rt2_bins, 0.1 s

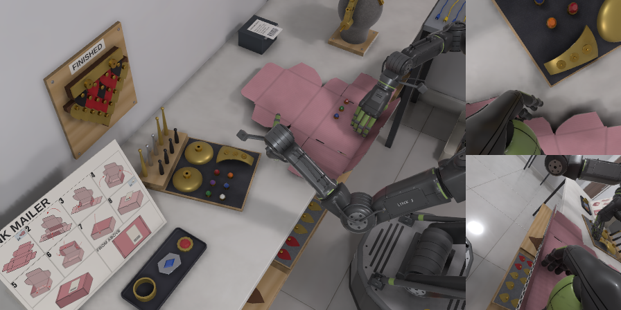R 370 -52 14, 8 1 -100, 10 99 2, 78, tips 15 -1 124, 21 93 125, 4 93 125, -12 93 122, -28 95 107. L 585 217 98, 37 -88 -29, 12 -26 96, 96, tips 15 12 123, 21 -106 124, 4 -106 125, -13 -94 124, -27 -86 109. Base. Camera 147 1163 1262, 34 -54 -77, -85 -53 0

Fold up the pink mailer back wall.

0 128 128 128 128 128 128 88 128 128 128 128 128 128 128 128 128 128 128 128 128 128 128 128 128 128 128 128 128 0 128 128 128 128 128 128 128 128 128 128 123 127 129 129 129 128 128 128
